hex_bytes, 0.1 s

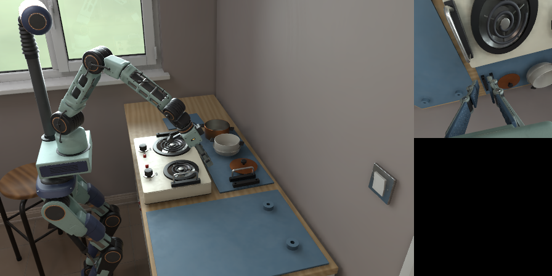R -1 845 1313, 45 89 12, -27 1 96, 24. Base. Camera 1009, 0 49 87, 100 0 0

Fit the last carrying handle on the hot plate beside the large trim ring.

71C8388B7800800800D2A800800800
